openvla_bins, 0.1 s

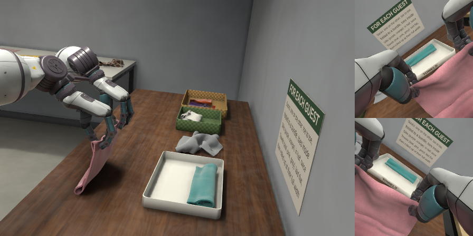R -239 74 1028, 6 95 31, 99 -3 -10, 2, tips 22 48 151, 29 70 154, 6 70 153. L -214 19 1194, 5 95 30, -97 -2 23, 2, tips 22 -47 152, 30 -71 155, 6 -69 155. Base. Camera 1402, 9 -94 -33

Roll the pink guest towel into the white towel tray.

131 120 125 128 129 125 0 128 128 128 128 127 128 128 128 128 131 120 125 127 129 126 0 128 128 128 128 128 128 128 128 128 128 128 128
